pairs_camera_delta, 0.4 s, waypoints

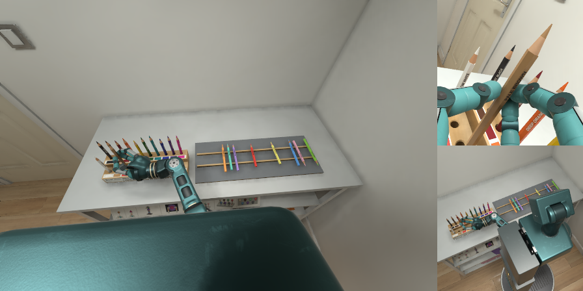R -400 41 674, -87 -40 31, 50 -68 53, 7, tips 0 -19 150, 7 4 152, -7 4 152. Base. Head 85 52. Camera 717, 0 -62 -79

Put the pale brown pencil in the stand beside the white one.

position x=+1 y=+0 z=-1 rotation rx=+0.0 ry=-0.1 rz=+0.0 grip=-7 thumb thumb_x=+0 thumb_y=+4 thumb_z=-2 index index_x=-4 index_y=-2 index_z=-2 middle middle_x=+3 middle_y=-2 middle_z=-2 | base forward=-49 left=+0 turn_left=+0.0 | head pan=-0.1 tilt=+0.0
